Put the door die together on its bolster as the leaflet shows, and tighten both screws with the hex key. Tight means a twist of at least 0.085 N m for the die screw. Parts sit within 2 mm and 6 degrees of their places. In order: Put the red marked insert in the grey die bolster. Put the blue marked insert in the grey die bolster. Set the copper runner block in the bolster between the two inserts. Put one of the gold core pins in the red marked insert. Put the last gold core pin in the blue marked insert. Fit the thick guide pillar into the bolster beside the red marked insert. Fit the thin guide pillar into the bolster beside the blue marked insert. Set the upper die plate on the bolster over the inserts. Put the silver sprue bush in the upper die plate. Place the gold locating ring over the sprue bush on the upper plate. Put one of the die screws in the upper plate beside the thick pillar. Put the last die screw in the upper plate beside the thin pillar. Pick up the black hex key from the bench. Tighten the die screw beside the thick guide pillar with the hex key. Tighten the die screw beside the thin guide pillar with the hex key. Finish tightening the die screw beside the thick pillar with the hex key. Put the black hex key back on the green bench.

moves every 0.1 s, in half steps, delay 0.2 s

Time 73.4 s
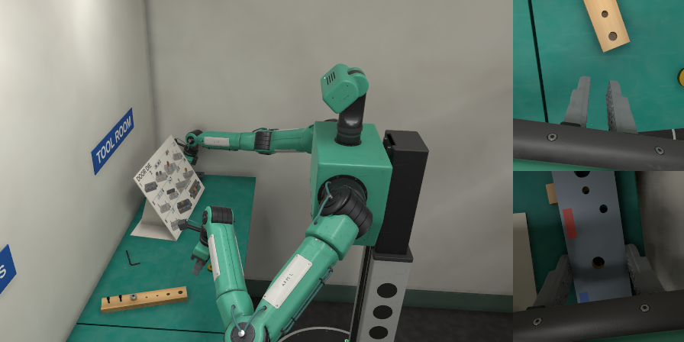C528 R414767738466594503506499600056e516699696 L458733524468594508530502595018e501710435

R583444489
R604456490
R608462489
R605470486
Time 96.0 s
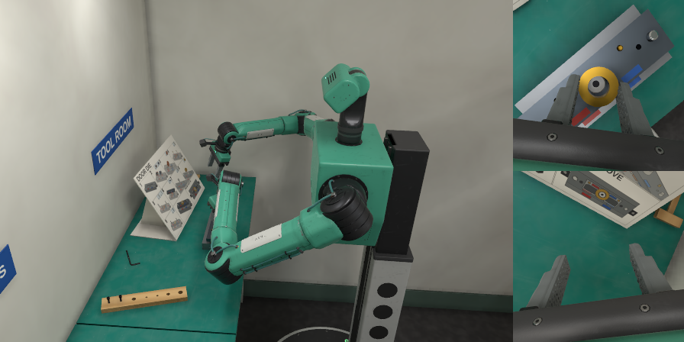C528 R456734691468593519456468584065e559685719 L466749623477592531579500561040e482718515

L502506498
L502508498
hold
L502500498
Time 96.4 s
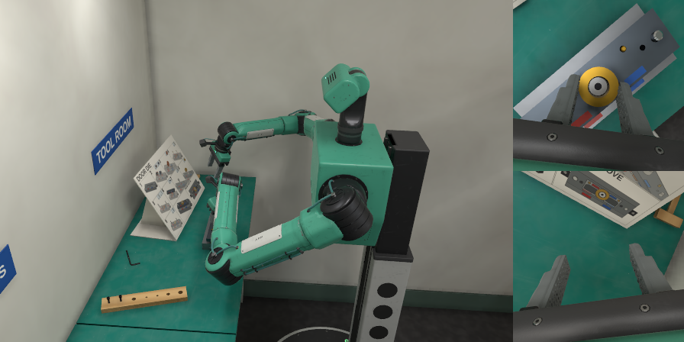C528 R456734691468593519456468584065e559685719 L465752623477592531579500561040e482719515

hold
hold
L502502498
L502506498
L502508498
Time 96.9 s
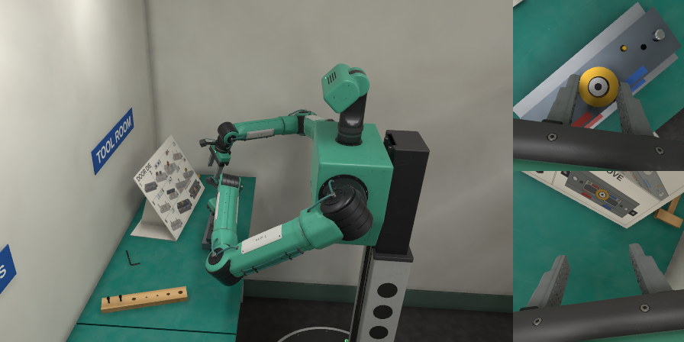C528 R456734691468593519456468584065e559685719 L465752623477592531579500561040e483719515

L502508498
hold
L502502498
hold
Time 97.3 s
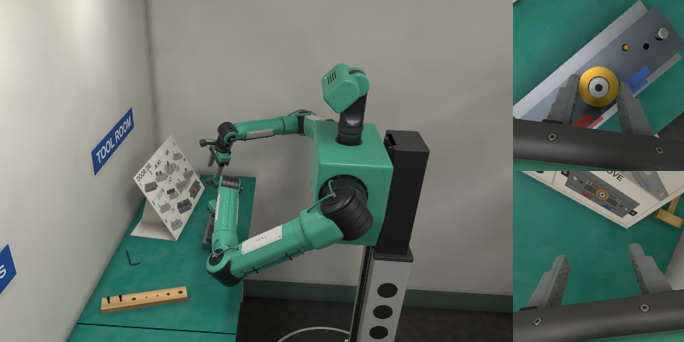C528 R456734691468593519456468584065e559685719 L465755623477592531579500561040e483720515

hold
L502498498500500500510
L502498498500500500509
hold
hold
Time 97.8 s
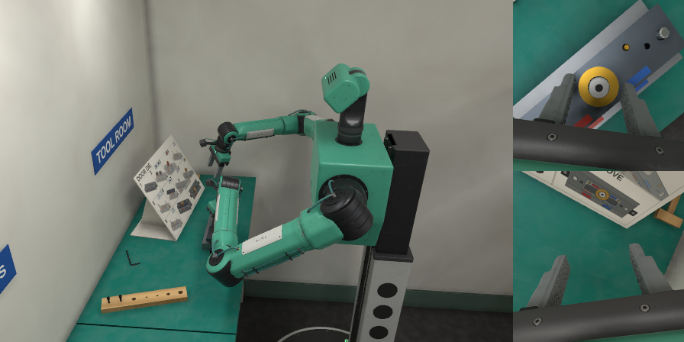C528 R456734691468593519456468584065e559685719 L465755622477592531579500561050e483720514

hold
L504486497
L501474496
L490458483496506503500
L477450465493512507475
L457456439491522511500
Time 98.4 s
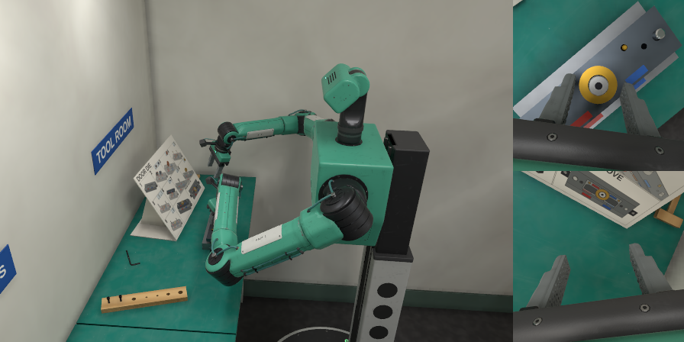C528 R456734691468593519456468584065e559685719 L465752622477592530580500561049e482719515

L442472417488530514500e473468431
L435486406484534516500
L437494406484534516500
L435498408484534514500
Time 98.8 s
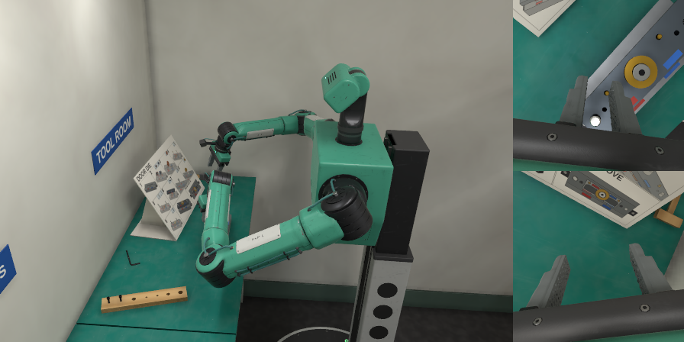C528 R456734691468593519456468584065e559685719 L455744609474592528588512546024e477713505

L435500406484536512500
L437500406481536511500
L437500406481534509500
L437500406481534507500
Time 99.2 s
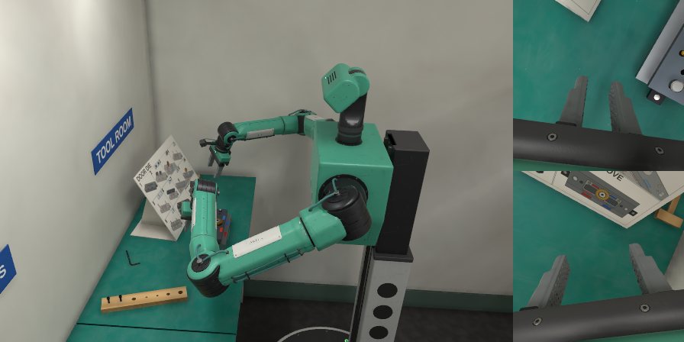C528 R456734691468593519456468584065e559685719 L442744590471593524595525520024e473705488

L437498408482536504500
L439500405482536500500
L439500405482536498500
L439500405481538494500
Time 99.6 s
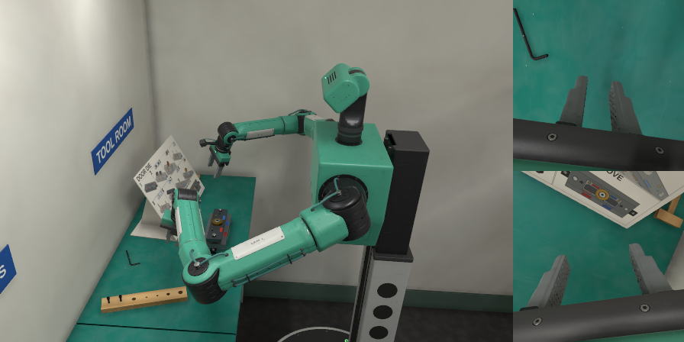C528 R456734691468593519456468584065e559685719 L428744571472594519595530492024e472697474

L439500405481538493500
L439500405482538488500
L443500405482538486500
L443500405484540486500
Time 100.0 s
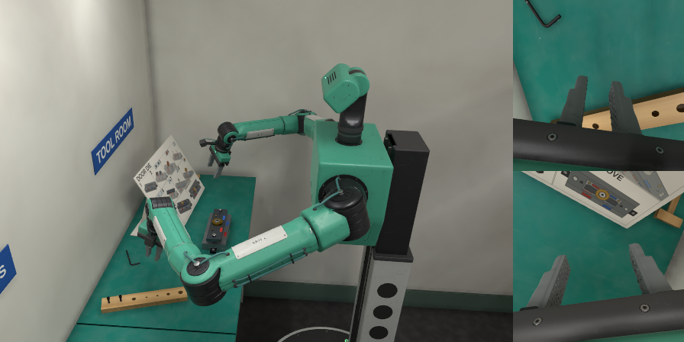C528 R456734691468593519456468584065e559685719 L415744551480597512590523463024e472690465

L443506405486540486500
L446516411486536484500
L451530420488532485500
L469542450493522491500
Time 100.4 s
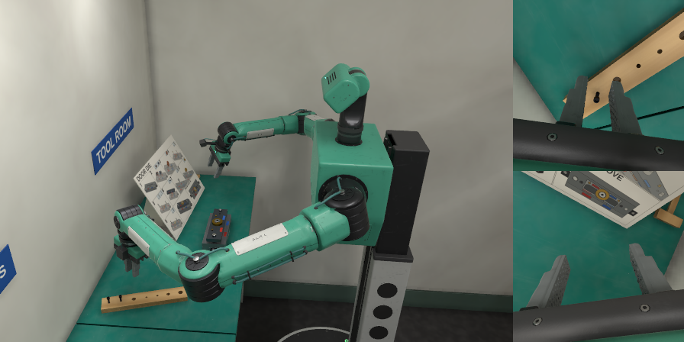C528 R456734691468593519456468584065e559685719 L402745532493600505578509438024e472685463

L489546475497510496500
L501530494
L504510497
hold
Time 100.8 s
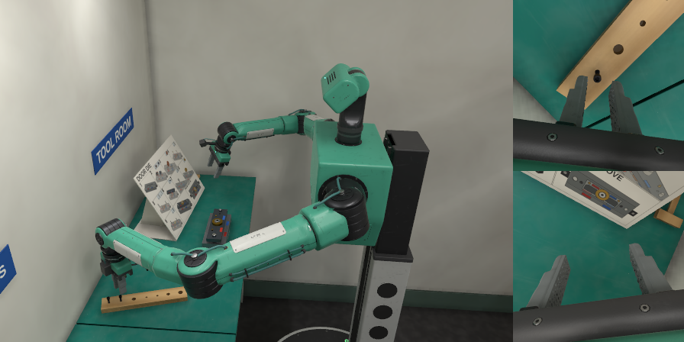C528 R456734691468593519456468584065e559685719 L396754523500600501570501428024e470686467

hold
L498514498500502502500
L498528498
L500532498
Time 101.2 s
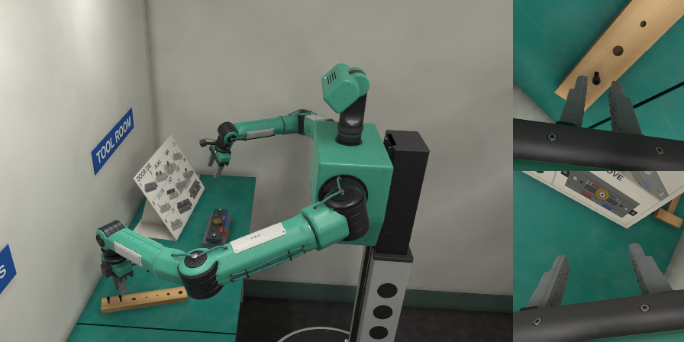C528 R456734691468593519456468584065e559685719 L396755523499600501570501428024e470687467

L500522498498500500500
L502512498
hold
hold
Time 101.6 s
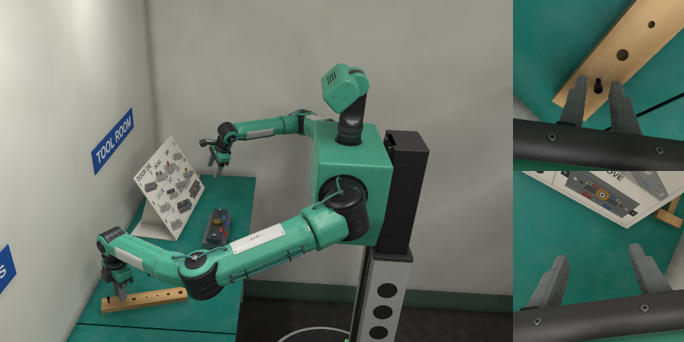C528 R456734691468593519456468584065e559685719 L396761523499600500569501428024e471689469

L502498498502500500476
hold
hold
hold
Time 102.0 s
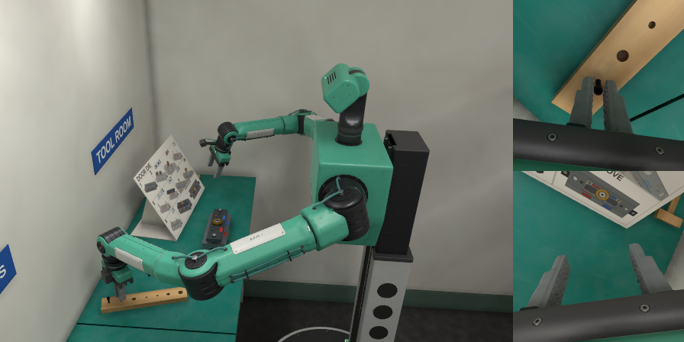C528 R456734691468593519456468584065e559685719 L396761523499600500569501428012e471689469

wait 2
L502482500
L504464501
L514446514500496500500
L530442530500490500500
L547448552500486500500
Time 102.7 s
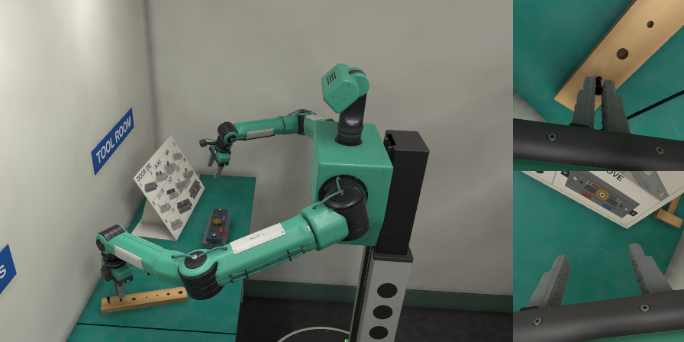C528 R456734691468593519456468584065e559685719 L396758523499600500569501428008e470688468

L564462570500482500500
L572476581500480500500e496508517
L572482583500478500500e495514525
L572486583502478498500
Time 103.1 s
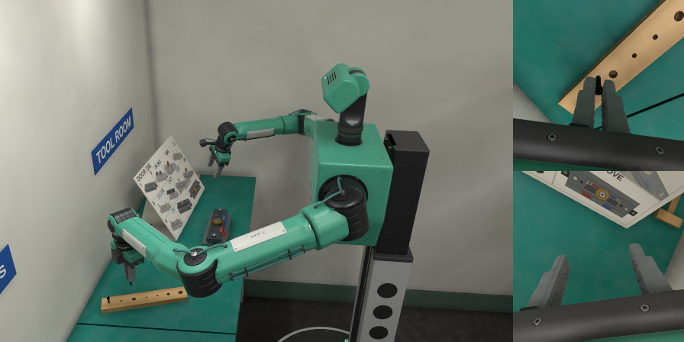C528 R456734691468593519456468584065e559685719 L405748533499600500575501434008e470685467

L572488583502478498500
L572488581500478500500
L572486581500478500500
L572486583502478500500
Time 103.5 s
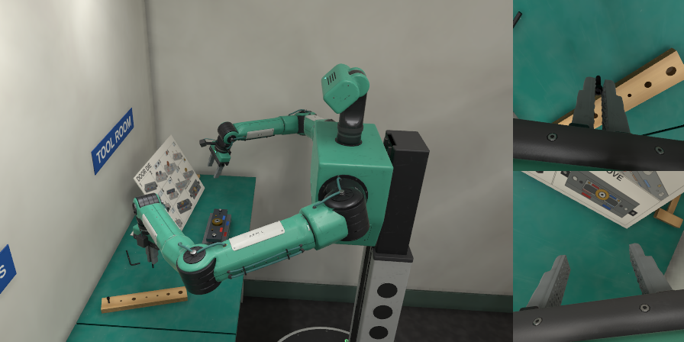C528 R456734691468593519456468584065e559685719 L419745551499600500585501447008e469687472

L572486583502478500500
L574486583500478500500
L572486581500478500500
L572486581500478500500
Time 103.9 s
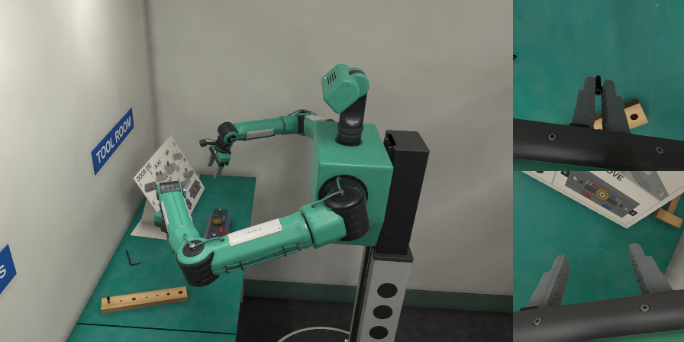C528 R456734691468593519456468584065e559685719 L434743569499600501592501461008e467689481

L572486581502478500500
L574488583502478500500
L572492581502478498500
L569504577500478498500
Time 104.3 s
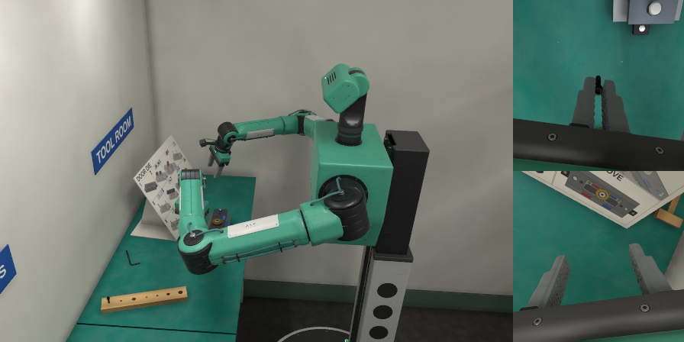C528 R456734691468593519456468584065e559685719 L449740586499600500597501477008e466690495

L562516570500480500500
L543532547500488502500e517530548
L519540520
L506530501
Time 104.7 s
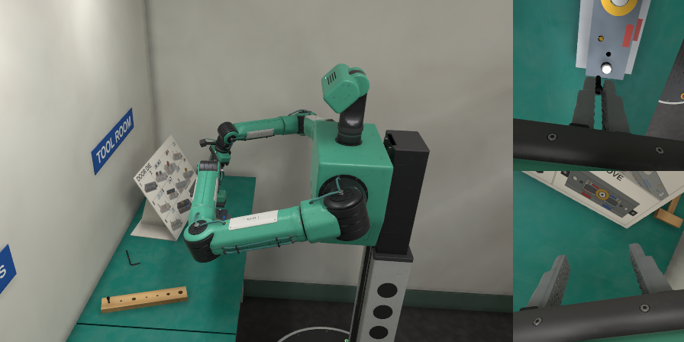C528 R456734691468593519456468584065e559685719 L463741603500600500600500492008e468693510

L502510498502500500500
hold
hold
L500500498
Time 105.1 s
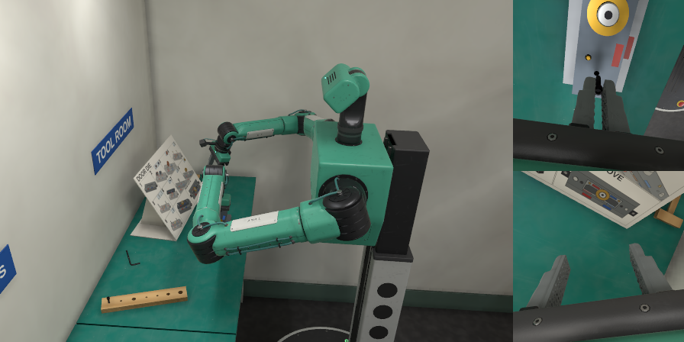C528 R456734691468593519456468584065e559685719 L465747605500600501600501494008e470697513

L498504498498500500500
L500508498
L502508498
L502508498
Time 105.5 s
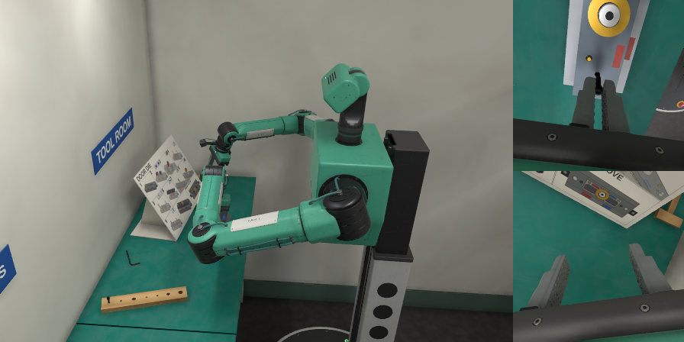C528 R456734691468593519456468584065e559685719 L465748605500600500600500494008e470697513

L500506498
L502504498
hold
hold
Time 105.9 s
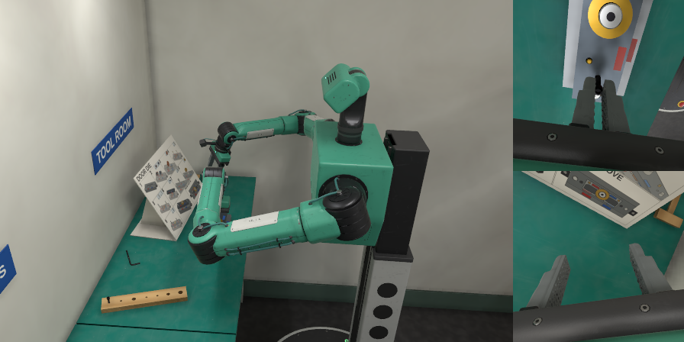C528 R456734691468593519456468584065e559685719 L465750605500600500600500494008e470698513

hold
L500504498
L500510498
L502514498
L504514499
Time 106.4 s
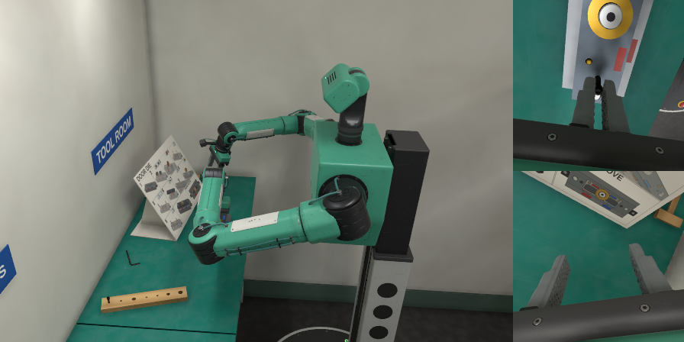C528 R456734691468593519456468584065e559685719 L465750605500600500600500494008e471698513

L504514499
L502514498
L502510498
hold
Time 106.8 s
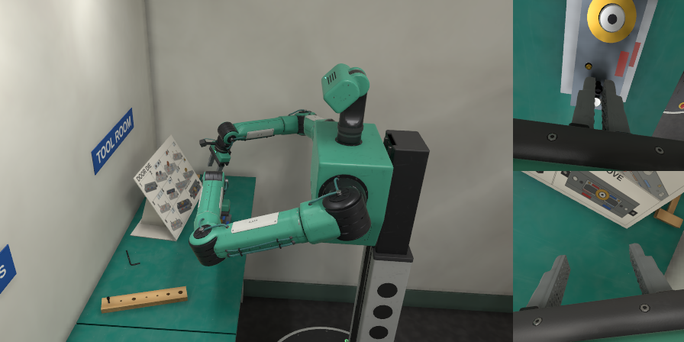C528 R456734691468593519456468584065e559685719 L465754606500600500600500494008e471700513

hold
L502498498500498502510
L502498498500498502509
L502498498500500500500
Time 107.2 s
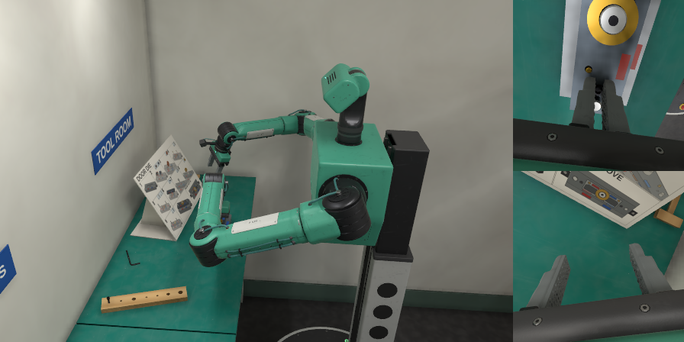C528 R456734691468593519456468584065e559685719 L464755606500600500600500494008e471700513

L502498498
L502496498
L502488498
L499476496
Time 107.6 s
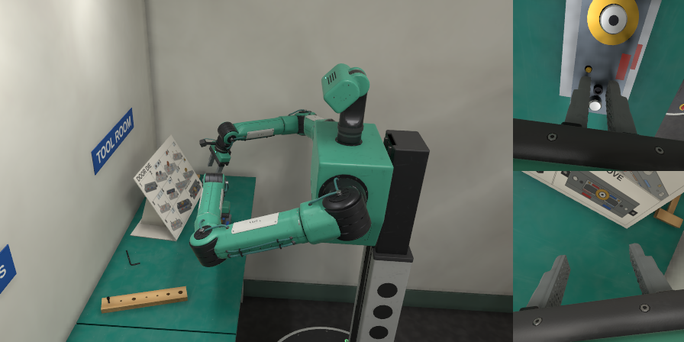C528 R456734691468593519456468584065e559685719 L464755606499600500600501495017e471700513

L490460485503492504500
L478450473505482507507
L455456452508468511500
L438472432510458515500
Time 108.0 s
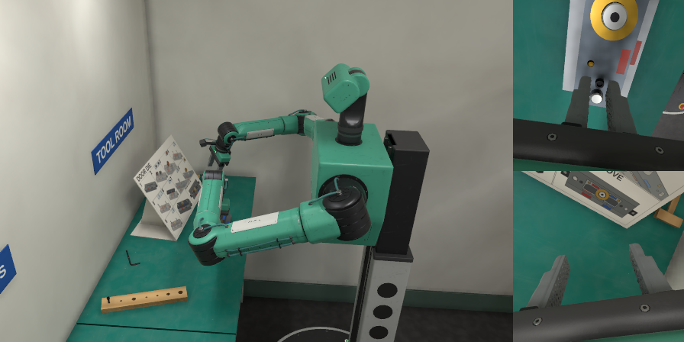C528 R456734691468593519456468584065e559685719 L464752605499600500600501495017e470698512

L427486421514452516500
L427492421516452516500
L426496419516450514500
L427498421516450512500
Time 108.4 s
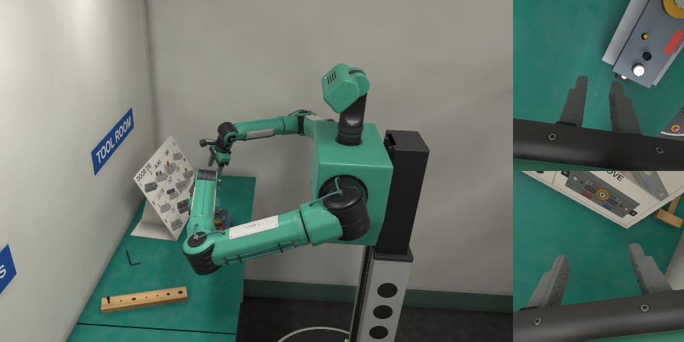C528 R456734691468593519456468584065e559685719 L452744593488599506597510524024e468696497

L429500421515450510500
L428498419515450510500e519516435
L428498419515452506500e520516441
L428498419515452504500
